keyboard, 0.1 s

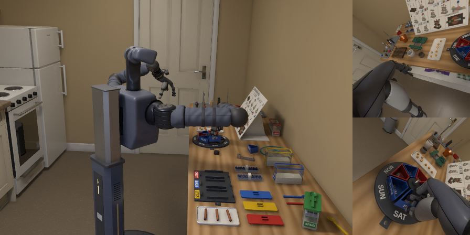R 246 681 1850, -1 100 -4, -9 4 100, 0, tips 15 39 124, 24 52 126, 7 53 125, -10 42 56, -22 41 51. L -45 490 2055, 0 100 0, -72 0 -69, 96, tips 15 12 123, 23 -106 124, 6 -106 125, -10 -40 66, -21 -39 60. Base. Camera 744, 1 29 96, 100 -3 0

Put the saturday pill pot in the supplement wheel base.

R> a1 f3
